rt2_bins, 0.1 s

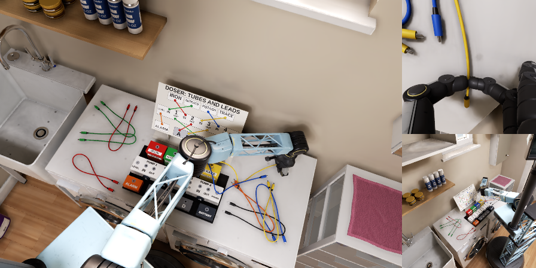R 912 -119 14, 6 6 -100, 62 78 8, 0, tips 0 -13 159, 30 103 173, 0 8 161, -30 99 175. Base. Camera 169 -161 1401, 39 28 -88, 64 -76 5

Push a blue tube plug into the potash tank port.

0 129 130 127 128 128 130 255 128 128 128 128 128 128 128 128 128 128 127 128 128 128 128
